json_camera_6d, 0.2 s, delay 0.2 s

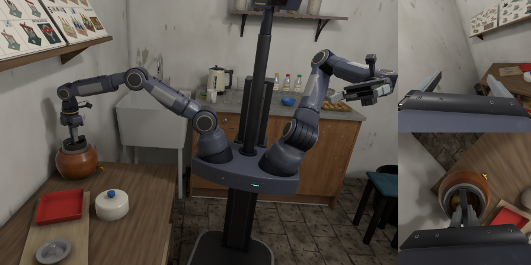R -582 27 1262, -6 91 40, 78 29 -55, 13. L 429 -100 755, -77 28 -58, -59 6 81, 110. Base. Camera 756, 6 -91 -41
{"right": {"position": [-0.582, 0.027, 1.262], "rotation": [0.619, -0.282, 0.733, 0.783, 0.289, -0.550], "gripper": 0.013}, "left": {"position": [0.429, -0.100, 0.755], "rotation": [-0.262, -0.957, -0.124, -0.587, 0.056, 0.808], "gripper": 0.110}, "base": [0.000, 0.000, 0.000]}

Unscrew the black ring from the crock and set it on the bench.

{"right": {"position": [-0.580, 0.024, 1.261], "rotation": [-0.092, -0.406, 0.909, 0.994, 0.011, 0.105], "gripper": 0.000}, "left": {"position": [0.429, -0.100, 0.755], "rotation": [-0.260, -0.958, -0.124, -0.587, 0.055, 0.808], "gripper": 0.110}, "base": [0.000, 0.000, 0.000]}
